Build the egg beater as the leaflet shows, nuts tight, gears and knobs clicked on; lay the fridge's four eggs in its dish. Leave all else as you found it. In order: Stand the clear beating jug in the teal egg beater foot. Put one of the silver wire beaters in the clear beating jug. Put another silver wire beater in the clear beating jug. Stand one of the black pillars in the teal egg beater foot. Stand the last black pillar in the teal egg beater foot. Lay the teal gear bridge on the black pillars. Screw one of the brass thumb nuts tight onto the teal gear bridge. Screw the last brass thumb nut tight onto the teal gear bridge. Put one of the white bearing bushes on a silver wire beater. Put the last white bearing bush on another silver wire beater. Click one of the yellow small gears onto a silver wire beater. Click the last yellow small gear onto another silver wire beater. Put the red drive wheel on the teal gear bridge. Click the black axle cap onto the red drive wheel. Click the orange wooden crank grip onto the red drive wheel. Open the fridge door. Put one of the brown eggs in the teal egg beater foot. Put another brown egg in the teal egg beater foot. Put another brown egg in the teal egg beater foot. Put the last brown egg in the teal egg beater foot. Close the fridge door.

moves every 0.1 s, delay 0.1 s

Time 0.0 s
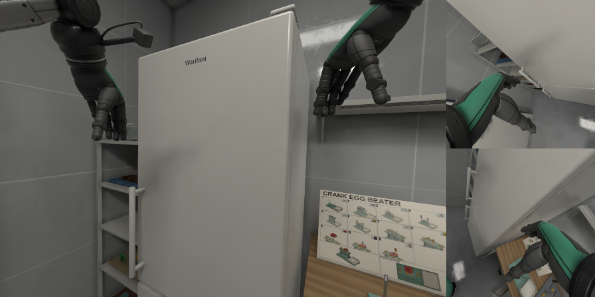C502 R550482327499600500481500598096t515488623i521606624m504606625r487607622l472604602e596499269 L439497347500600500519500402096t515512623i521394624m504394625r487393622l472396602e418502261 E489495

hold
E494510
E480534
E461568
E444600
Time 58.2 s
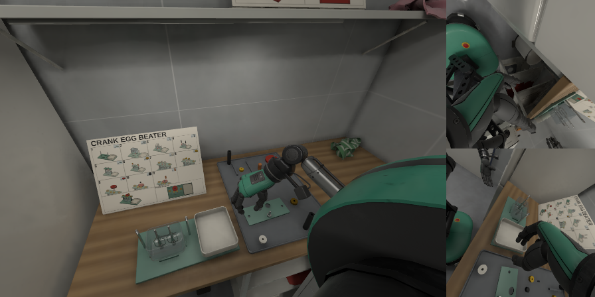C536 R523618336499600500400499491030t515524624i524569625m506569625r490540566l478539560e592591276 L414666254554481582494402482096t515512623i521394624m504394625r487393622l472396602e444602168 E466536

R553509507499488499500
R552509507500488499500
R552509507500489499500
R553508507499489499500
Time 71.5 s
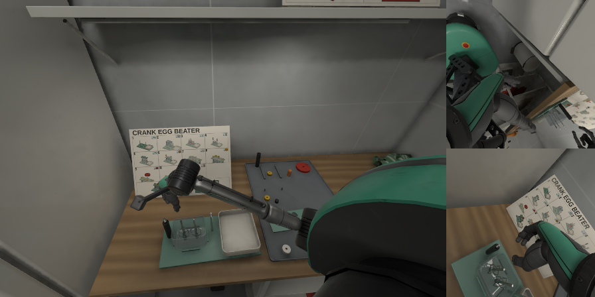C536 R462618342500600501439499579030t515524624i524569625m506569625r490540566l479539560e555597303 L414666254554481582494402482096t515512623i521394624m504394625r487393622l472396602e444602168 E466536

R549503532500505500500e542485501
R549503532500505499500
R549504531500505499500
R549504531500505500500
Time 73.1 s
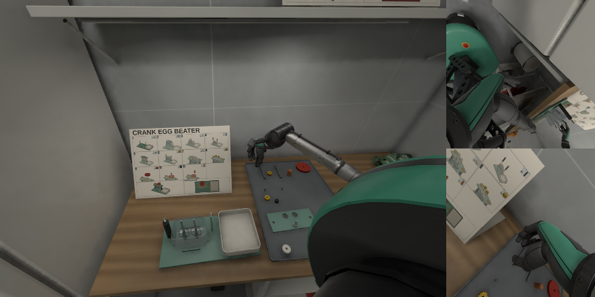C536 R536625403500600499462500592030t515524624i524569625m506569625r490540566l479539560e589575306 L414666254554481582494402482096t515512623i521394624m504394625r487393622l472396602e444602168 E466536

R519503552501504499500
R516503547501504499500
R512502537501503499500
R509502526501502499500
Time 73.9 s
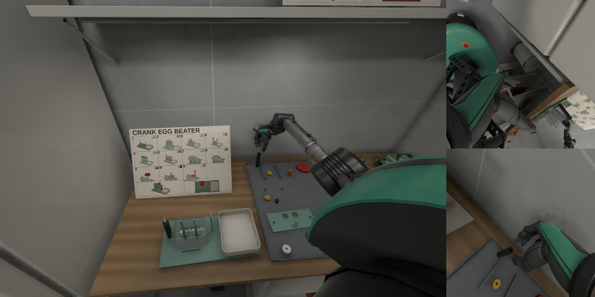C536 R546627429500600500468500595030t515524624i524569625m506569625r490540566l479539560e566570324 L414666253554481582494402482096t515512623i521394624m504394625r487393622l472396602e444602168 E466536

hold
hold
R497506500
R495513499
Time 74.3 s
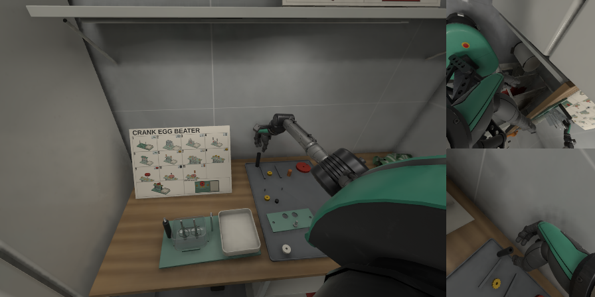C536 R546627429500600500468500595030t515524624i524569625m506569625r490540566l479539560e566571324 L414666254554481582494402482096t515512623i521394624m504394625r487393622l472396602e444602168 E466536

R495519498
R498520499
R499520499
R499518500t500503500i500498500m500498500
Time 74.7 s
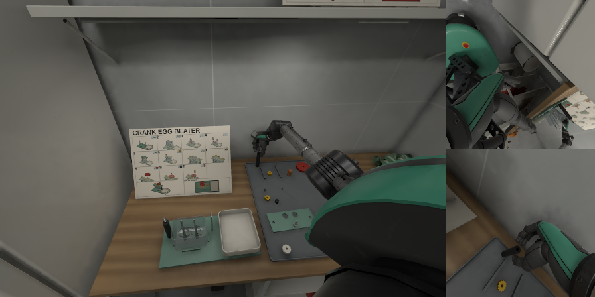C536 R544633429500600500468500595030t515524624i524569625m506569625r490540566l479539560e563572324 L414666254554481582494402482096t515512623i521394624m504394625r487393622l472396602e444602168 E466536

R500512500t500506500i500496500m500495500
R500505500
R500501500t500505500i500496500m500495500
R500501500t500504500i500496500m500495500
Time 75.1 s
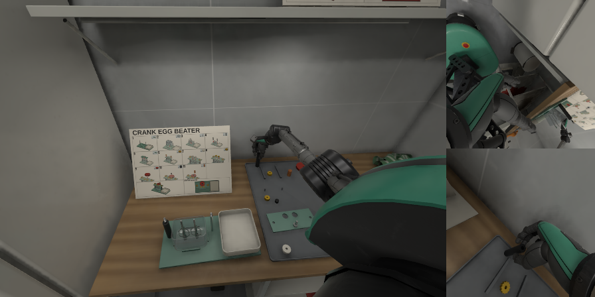C536 R544639429500600500468500595020t515529624i524565625m506565625r490540566l479539560e560572324 L414666254554481582494402482096t515512623i521394624m504394625r487393622l472396602e444602168 E466536

Rt500504500i500496500m500495500
Rt500504500i500496500m500495500
Rt500499500i500496500m500501500
Ri500496500
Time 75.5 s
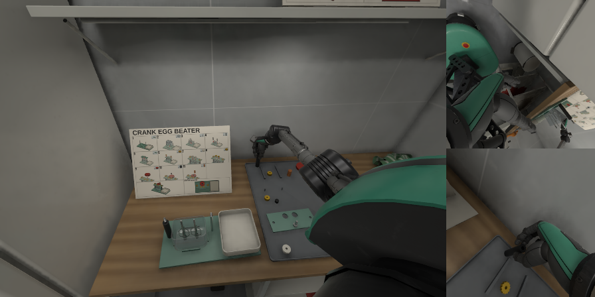C536 R544639429500600500468500595014t515532625i524560625m506561626r490540566l479539560e560572325 L414666254554481582494402482096t515512623i521394624m504394625r487393622l472396602e444602168 E466536

R500499499i500495500
R499489497i499495500
R497480492500501501500i499495500
R493479479500502501500t500502500i500496500m500499500
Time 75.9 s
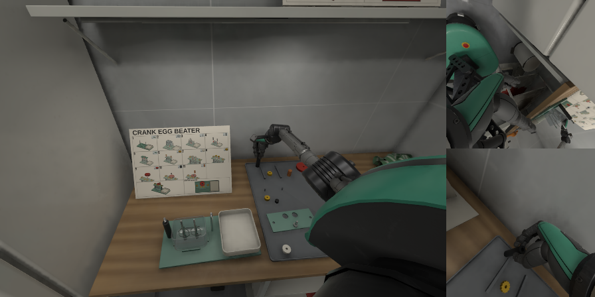C536 R544638428500600500468500595014t515530625i524555625m506563626r490540566l479539560e562573324 L414666253554481582494402482096t515512623i521394624m504394625r487393622l472396602e444602168 E466536

R488485465500503500500t501508498i499498499m500496499r500500499l500500499
R483488456500503500500t500504500i500497500m500497500r499500500l499500500
R481488452499503500500t500505500m500495500r500500501l500500501
R479487450499503500500m500496500r500500501l500500501
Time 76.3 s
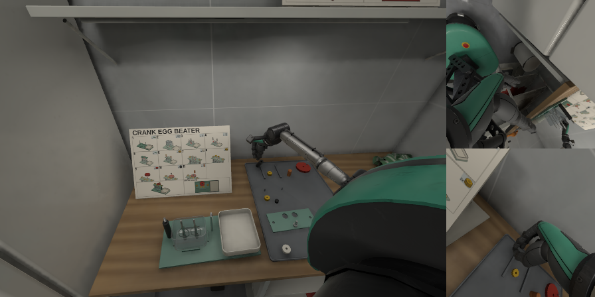C536 R539631416500600501472499596005t515536624i523552625m506560625r490540566l479539559e577578314 L414666254554481582494402482096t515512623i521394624m504394625r487393622l472396602e444602168 E466536

R477486450499504500500t500504500m500495500l501500500
R476486451499504501500t500504500m500495500e522496482
R475486453499504501500t500504500m500495500e516497486
R473487454499504500500t500502499i500499499m500499499
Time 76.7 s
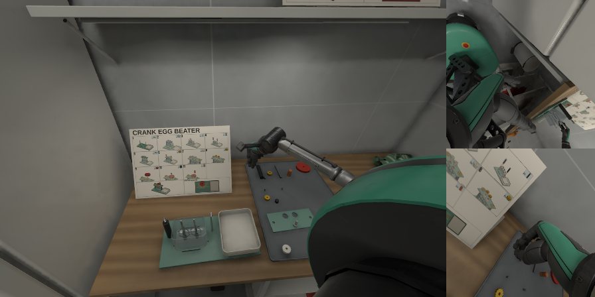C536 R529624393500600501478499597000t515539624i524550626m506553626r490540567l479539560e589577304 L414666254554481582494402482096t515512623i521394624m504394625r487393622l472396602e444602168 E466536

R470487456499504500500t501508497i499496498m500497498r500500498l500500499
R468486457500504500500t501514495i498493497m500494497r500500497l500500497
R467486458499504500500t501512496i498494498m500495498r500500497l501500497
R467487458499504500500t500502499i499498499m500499500r500500497l501501497
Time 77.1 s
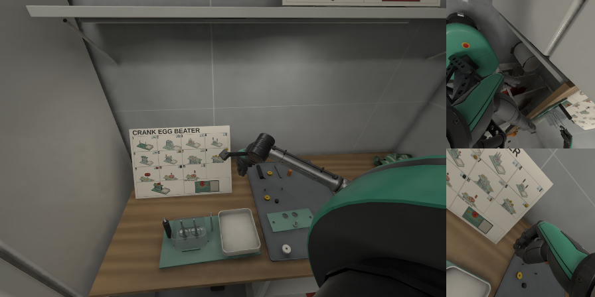C536 R517619374500600501483499599000t515543623i524550625m506551624r490540564l479539558e591579300 L414666254554481582494402482096t515512623i521394624m504394625r487393622l472396602e444602168 E466536

R467487458499503500500t500501500i499498499m499500500r500500497l501501497
R467487458500503500500m499500500r500500497l500500498
R466486458500504500500m500499500r500501498l500501498
R468487460499504500500m501500500l500501499
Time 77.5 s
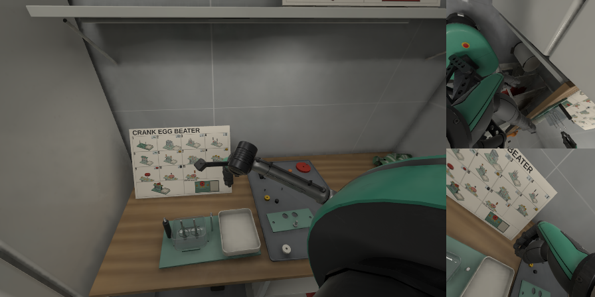C536 R503613356500600501488499599000t515542624i524550625m505551625r490540561l479540555e585585300 L414666254554481582494402482096t515512623i521394624m504394625r487393622l472396602e444602168 E466536

R470488462499503500500
R475490468499503500500l500500501
R480492475e478508504
R488495485500501500500
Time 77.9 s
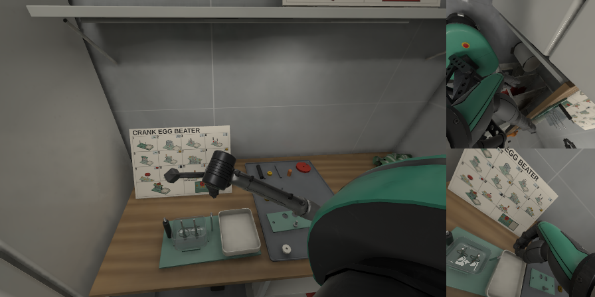C536 R493609343500600500493500600000t515542624i524550625m506552625r490541560l479541554e573592302 L414666254554481582494402482096t515512623i521394624m504394625r487393622l472396602e444602168 E466536

hold
R499500499
hold
hold
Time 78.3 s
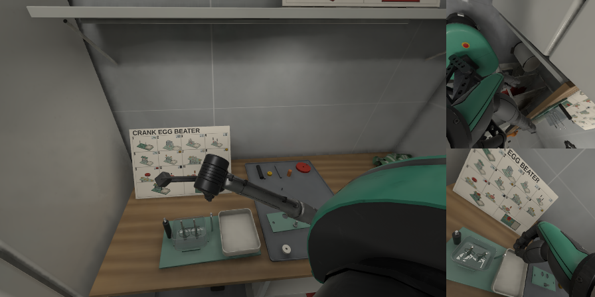C536 R489608339500600501494499600000t515542624i524550625m506552625r490541560l478541555e570593302 L414666254554481582494402482096t515512623i521394624m504394625r487393622l472396602e444602168 E466536

R501501502499499500500
R505506512499495498500t501500500i500501500m500501500r500500501
R510513525499489496500t500492500i501509501m500509500r500500502l501499502
R514519535499485495500t500484500i502516500m500516500r500500504l501498503
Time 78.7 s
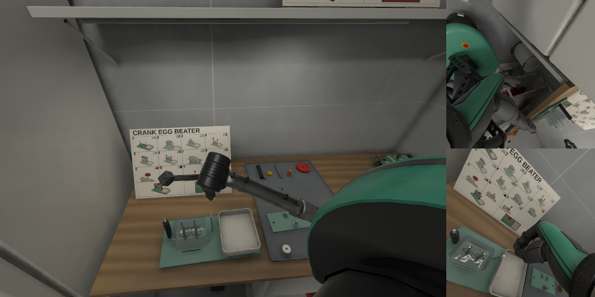C536 R491610342502600500489501599000t515541624i524551625m506552625r490541561l479541555e571592303 L415666254554481582494402482096t515512623i521394624m504394625r487393622l472396602e444602168 E466536

R517521539499482495500t500483500i500518500m500516500r500500505l500498503
R518521540499481495500r500499503l500500502
R519520539499482495500r500500502l500500502
R519518535500483495500
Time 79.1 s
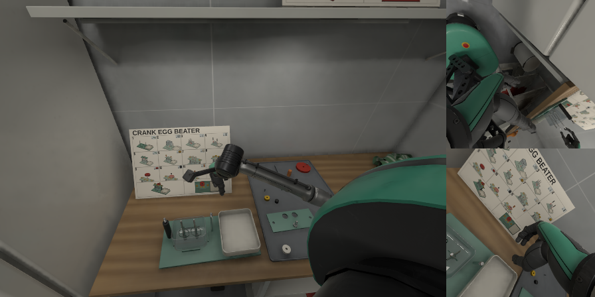C536 R498619358510599499465505593030t515524624i524570626m507569625r490540566l479539558e580585304 L414666254554481582494402482096t515512623i521394624m504394625r487393622l472396602e444602168 E466536

R520515530501483495500l500500501
R520512523503483496500
R520510519504482497500
R520509516505482497500
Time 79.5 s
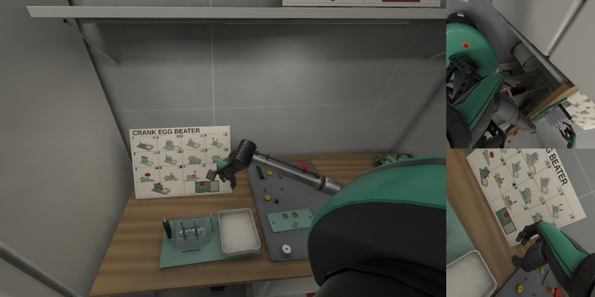C536 R506625369517598504443506582032t515523624i524571626m507570625r490540566l479539560e586579306 L414666254554481582494402482096t515512623i521394624m504394625r487393622l472396602e444602168 E466536

R521507515506482497500
R522507514506482497500
R523507514506481497500
R523508514505481497500
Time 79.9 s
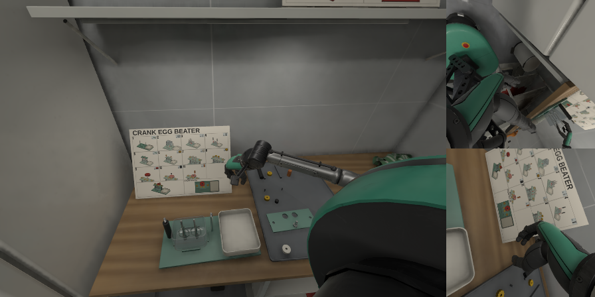C536 R515628376519597517424503565032t515523624i524571626m507570625r490540566l479539560e593570306 L414666254554481582494402482096t515512623i521394624m504394625r487393622l472396602e444602168 E466536

R523508514505482497500
R522509515505482497500
R522509516506482497500
R523509518509483498500
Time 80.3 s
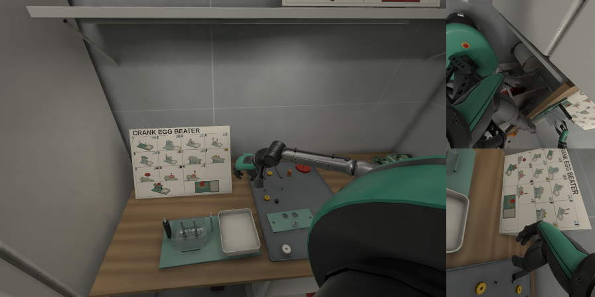C536 R524631383517594529410503543032t515523624i524571626m507570625r490540566l479539560e598561306 L414666254554481582494402482096t515512623i521394624m504394625r487393622l472396602e444602168 E466536

R523510519512485499500
R522512520513486499500
R522513521514486498500
R520512522514487498500
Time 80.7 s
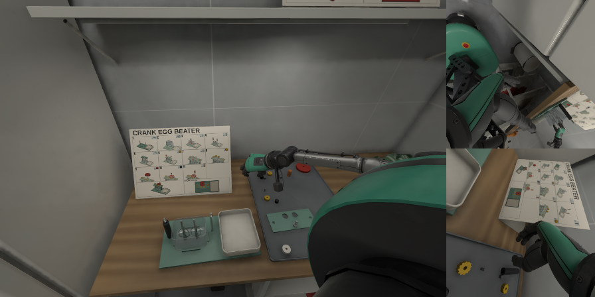C536 R533636392510587547403499523032t515523624i524571626m507570625r490540566l479539560e600557307 L414666254554481582494402482096t515512623i521394624m504394625r487393622l472396602e444602168 E466536

R519512522513487498500e495532488
R519512522513487499500e489547483
R521514521513486499500
R519512520513488498500
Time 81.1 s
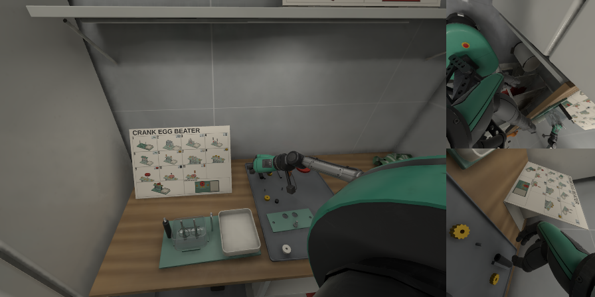C536 R541640402501577564400498504032t515523624i524571626m507570625r490540566l479539560e597568302 L414666254554481582494402482096t515512623i521394624m504394625r487393622l472396602e444602168 E466536

R514510516511490498500
R508505510507494499500
hold
hold
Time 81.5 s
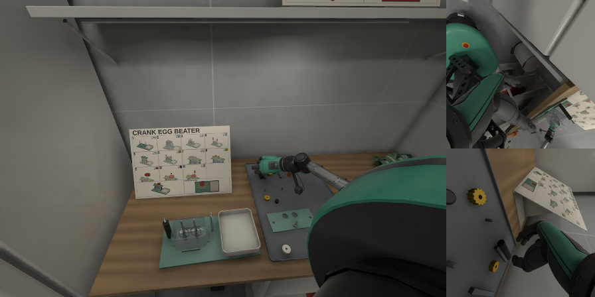C536 R546643408494568573400499492032t515523624i524571626m507570625r490540566l479539560e590580300 L414666253554481582494402482096t515512623i521394624m504394625r487393622l472396602e444602168 E466536

hold
hold
R500508501500500501500
R500515503500500503500
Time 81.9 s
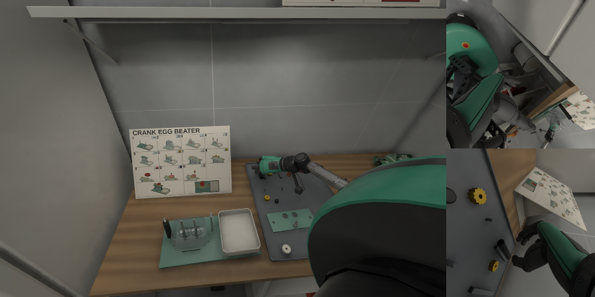C536 R546644408494568573400500492032t515523624i524571626m507570625r490540566l479539560e590581300 L414666254554481582494402482096t515512623i521394624m504394625r487393622l472396602e444602168 E466536

R499517503500500503500
R499515502500500502500
R500514500
R500513499
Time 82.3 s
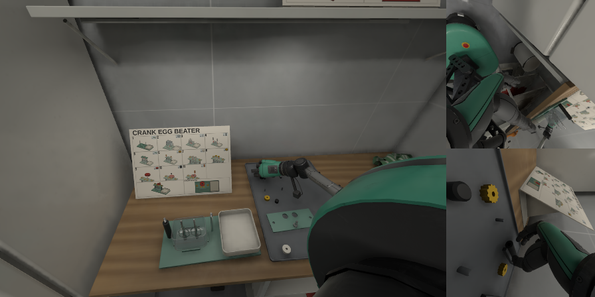C536 R546651409491568573400496492032t515523624i524571626m507570625r490540566l479539560e584585301 L414666254554481582494402482096t515512623i521394624m504394625r487393622l472396602e444602168 E466536

R500508500
hold
hold
Rt501502501i500497500m500498501
Rt501504501i500494500m500496501
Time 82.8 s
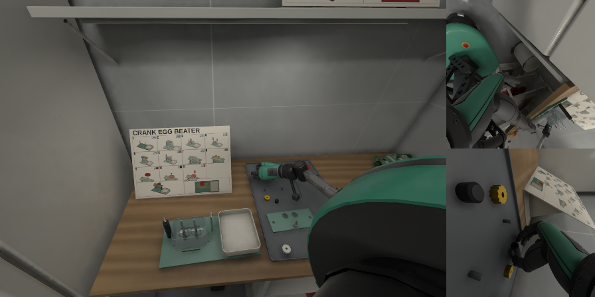C536 R546653409492568573400496492032t514523624i524571626m507570625r490540566l479539560e581587302 L414666254554481582494402482096t515512623i521394624m504394625r487393622l472396602e444602168 E466536

Rt501505500m500495500
Rt501507500i500494500m500494500
Ri500494500m500494500
Rt502507500i500494500m500494500
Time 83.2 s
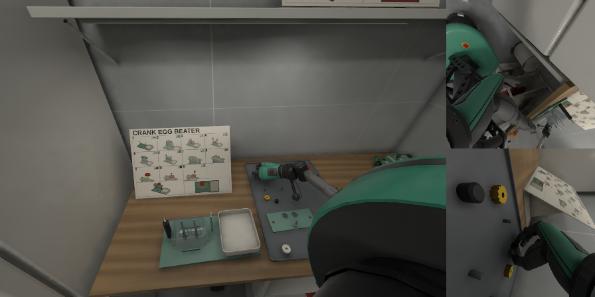C536 R546653409492568573400496492025t513525625i524565626m507566626r490540566l479539560e581587302 L414666254554481582494402482096t515512623i521394624m504394625r487393622l472396602e444602168 E466536

Rt502507500i500494500m500494500
Rt502507500i500494500m500494500
Rt502503499i500499499m500494499
Rm500494500
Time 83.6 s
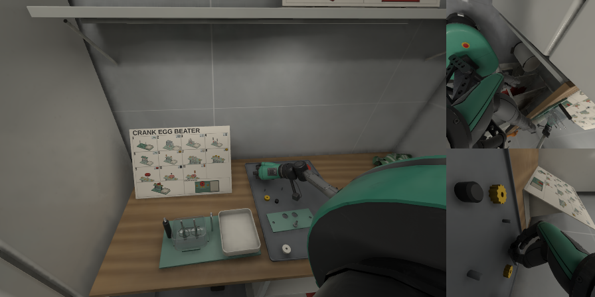C536 R546653409492568573400496492013t513529626i524559626m507557626r490540566l479539560e581586302 L414666254554481582494402482096t515512623i521394624m504394625r487393622l472396602e444602168 E466536

Rt502510498i499494499m500498499
Rt503514497i499492499m499497498r500500498l500500498
Rt503515497r500500497
Rt503515496i498493497m500496498l501500497
